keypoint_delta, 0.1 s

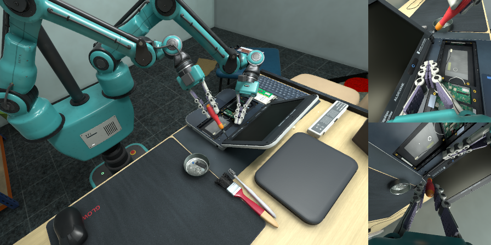R 43 477 515, 46 72 -52, 85 -53 1, 20. L 152 569 544, -34 57 -75, -91 0 42, 0. Camera 620, -8 71 70, 99 11 0

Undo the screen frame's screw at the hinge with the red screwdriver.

R505504499516488500483511502 L500502499496501504504501500
